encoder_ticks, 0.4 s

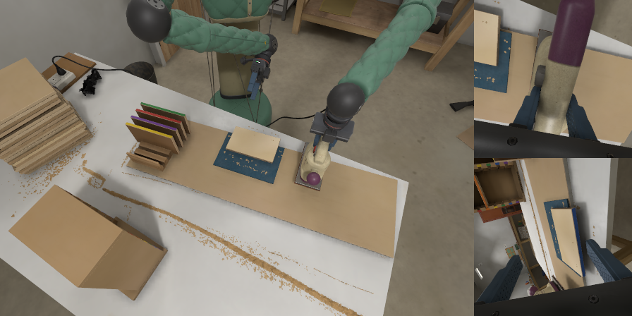R joints 95 7 -125 127 39 -117 59, 590 20 936, 82 -38 -43, -40 18 -90, 90. L joints 93 38 -101 85 -87 81 -159, 898 219 991, 0 0 -100, 43 90 0, 34. Torso joints 718. Base. Camera 1306 -75 1669, -49 1 -87, 8 100 -3
3127,2130,626,3491,2493,719,2720,90,3108,2483,899,3020,1053,2970,244,34,718,0,0,2048

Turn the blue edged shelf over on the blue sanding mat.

3126,2128,626,3489,2493,719,2719,90,3111,2486,900,3020,1056,2973,242,24,718,0,0,2048
